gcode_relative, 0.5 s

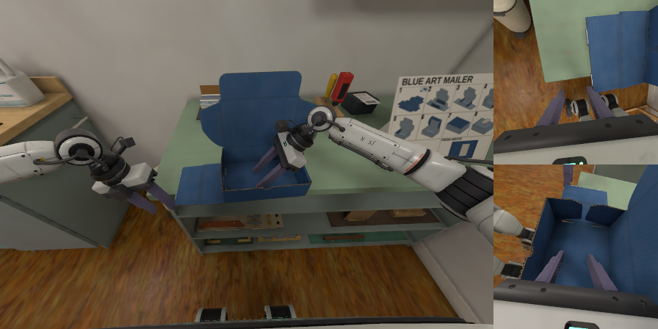R 496 -53 19, -4 57 -82, 100 7 0, 60. L 408 253 -8, 1 -26 -97, 6 -96 26, 56. Base. Head -2 47. Camera 148 -2 454, 68 -2 -73, -3 -100 0

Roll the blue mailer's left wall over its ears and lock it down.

T1 G91 G1 X0.0 Y0.0 Z0.0 A0.0 B0.0 C0.0 S59.9
T2 G91 G1 X1.7 Y-20.2 Z58.2
